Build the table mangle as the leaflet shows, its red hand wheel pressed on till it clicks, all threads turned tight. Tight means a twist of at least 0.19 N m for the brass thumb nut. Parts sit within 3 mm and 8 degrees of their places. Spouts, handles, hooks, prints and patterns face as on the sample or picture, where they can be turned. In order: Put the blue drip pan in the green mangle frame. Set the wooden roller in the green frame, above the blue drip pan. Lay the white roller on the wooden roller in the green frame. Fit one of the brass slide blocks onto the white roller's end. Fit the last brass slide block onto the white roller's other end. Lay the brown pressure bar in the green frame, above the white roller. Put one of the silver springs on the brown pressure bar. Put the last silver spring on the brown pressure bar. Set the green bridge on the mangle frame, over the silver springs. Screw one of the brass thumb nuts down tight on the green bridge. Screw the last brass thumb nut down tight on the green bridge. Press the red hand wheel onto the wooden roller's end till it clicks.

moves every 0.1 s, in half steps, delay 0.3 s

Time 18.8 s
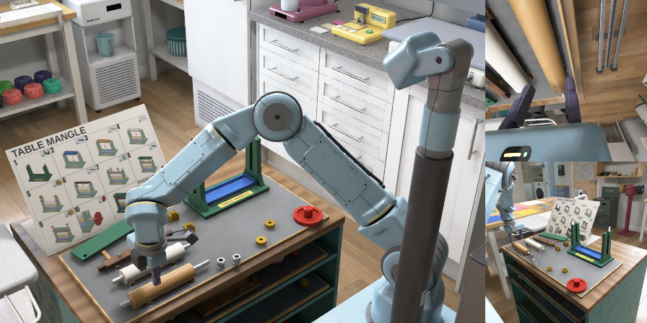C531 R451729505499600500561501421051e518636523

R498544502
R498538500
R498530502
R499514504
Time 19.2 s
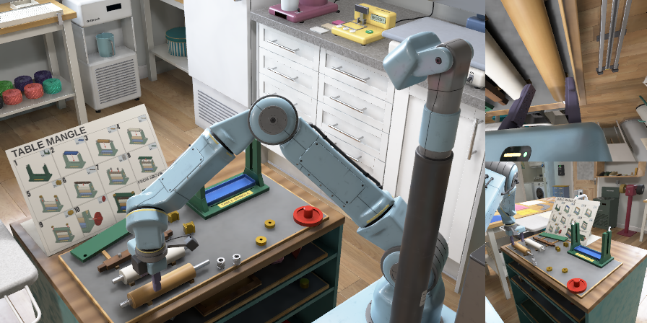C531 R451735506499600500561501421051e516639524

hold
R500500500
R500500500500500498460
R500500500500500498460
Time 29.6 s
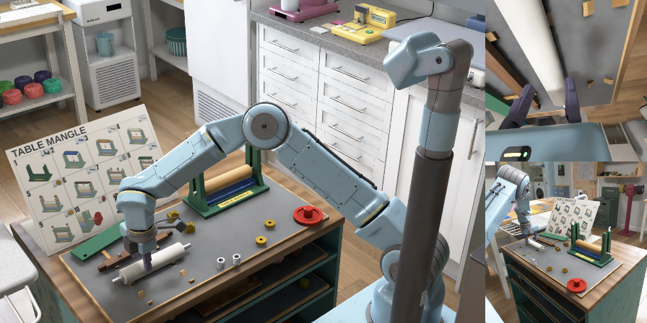C531 R443737526500600500561500420051e514648533

hold
R500498500500500500460
R500498500500500500460
R498500500500500500460
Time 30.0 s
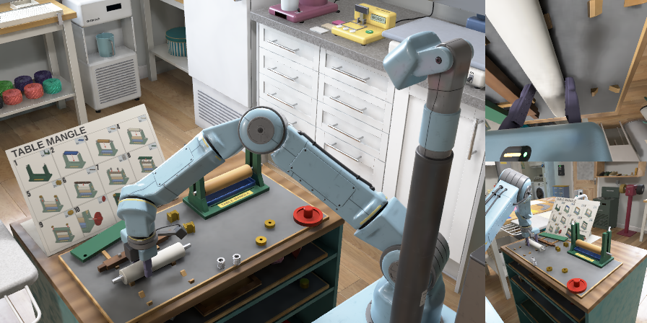C531 R443741526500600500561500421051e513650533

R500500500500500500462
hold
hold
hold
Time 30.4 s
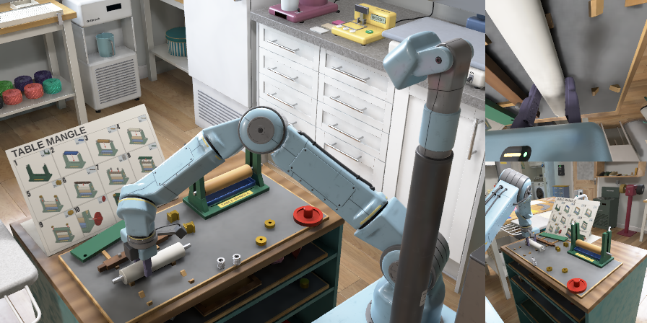C531 R443741526500600500561500421038e513650533

hold
R500488498
R505472503
R520454525
R539446547e549462529
R552442563e560458536
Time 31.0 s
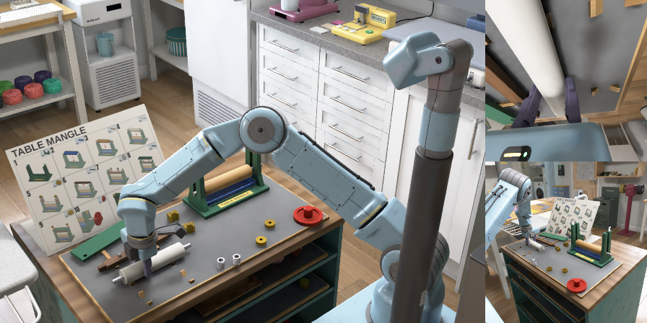C531 R443739526500600500561500421037e514648533

R557444568
R559444570
R559446570
R559446572
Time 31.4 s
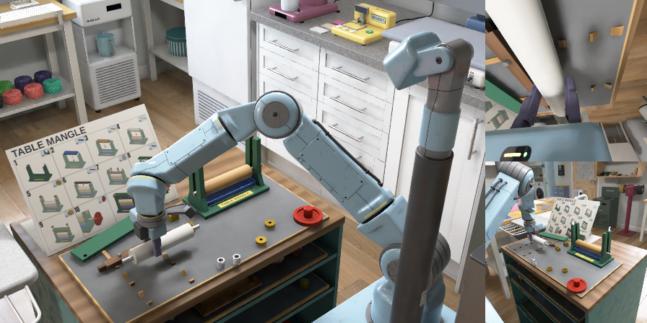C531 R450729535500600500561500421037e522642538

R559446570
R561446570
R561446570
R559446570
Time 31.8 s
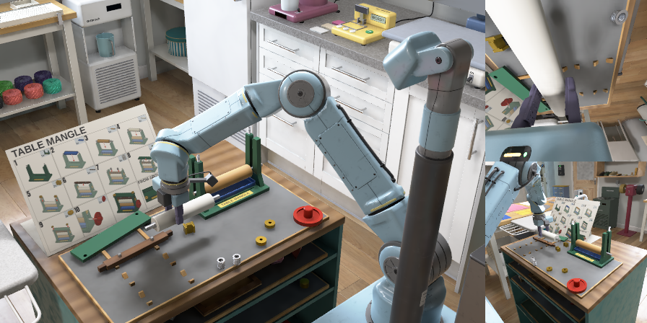C531 R463718550500600500561500421037e536633543

R557446570
R559446572
R559446572
R552448575
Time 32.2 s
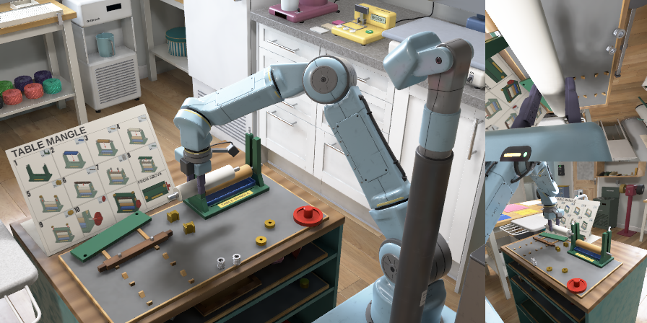C531 R476706565500600500561500421037e549626545

R544450580
R521460588
R495478588500500500500e482542545
R474520573
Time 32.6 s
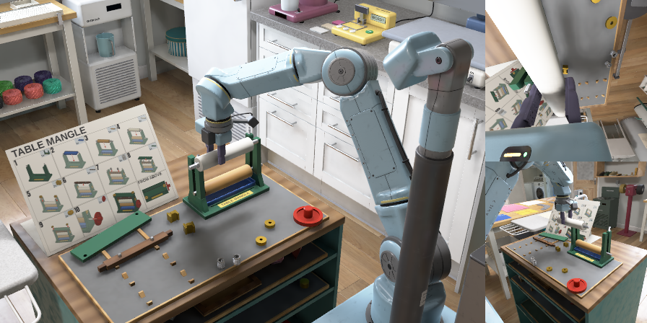C531 R488695580500600500561500421037e558623546

R471554551
R480558525
R491546509
R500522500
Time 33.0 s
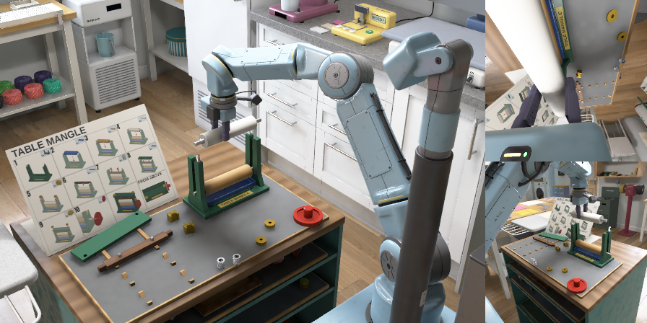C531 R489691598500600500561500421037e556630554

R500508500
hold
hold
R500506500
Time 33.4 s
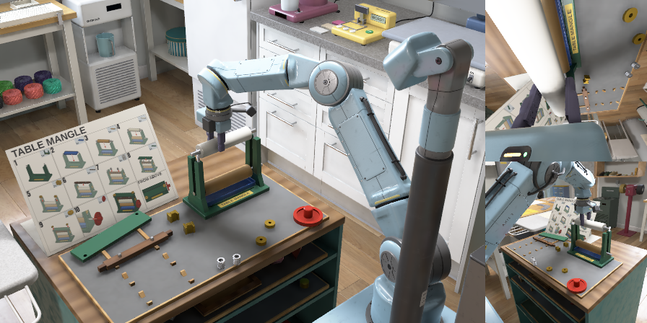C531 R486700602500600500561500421037e553635558

R502516500
R502524500
R502528500
R500544500
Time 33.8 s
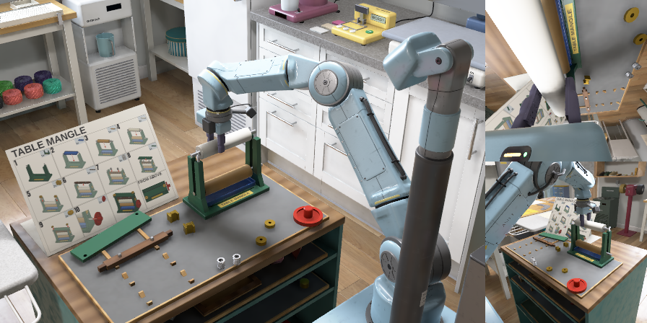C531 R486702602500600500561500421037e553636558

R500560500
R500566500
R500556500
R500540498
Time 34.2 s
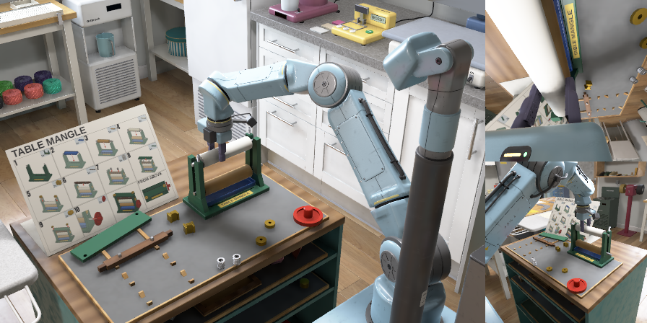C531 R486710602500600500561500421037e553637560

R500524500
R500510500
R500502500
hold
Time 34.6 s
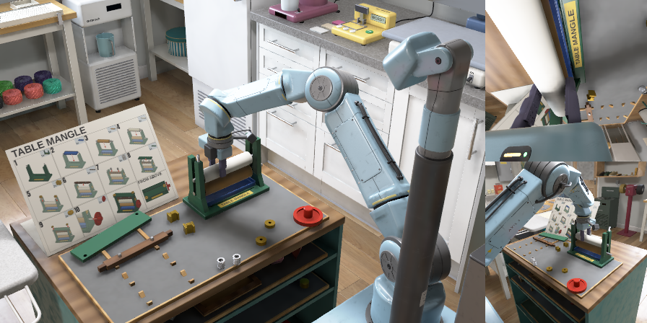C531 R486721602500600500561500421037e552642563

hold
hold
R500502500500500500510
R500502500500500500509
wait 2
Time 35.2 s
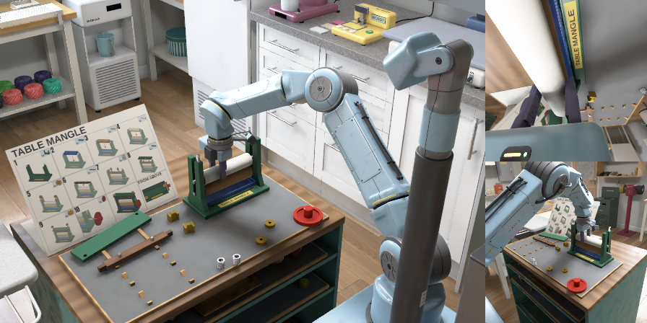C531 R486722602500600500561500421037e552642563

hold
hold
hold
hold
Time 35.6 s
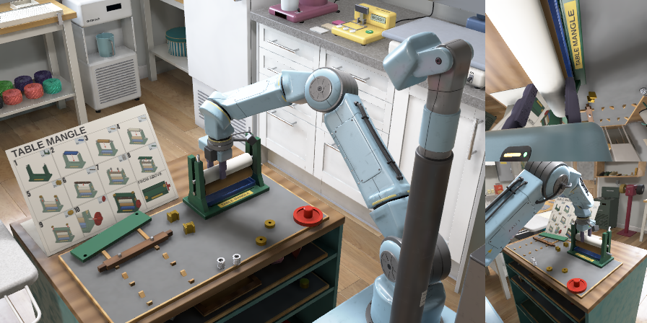C531 R486722602500600500561500421047e551642563

R502490498
R501478496
R502458498
R503448495500506500493
R524458470502532502500e526456472
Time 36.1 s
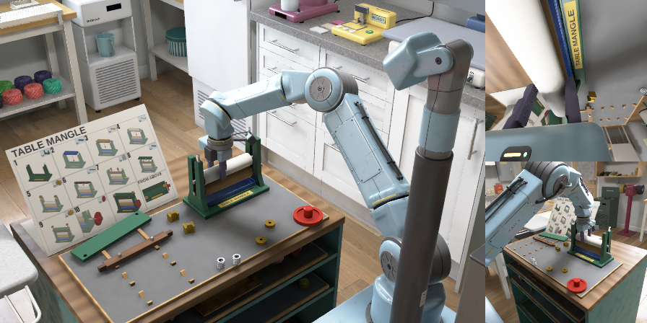C531 R486721602500600500561500421046e552642563

R544476443504558501500e540436456
R546492428505574503500
R530504429505578503500
R500516435505578503500
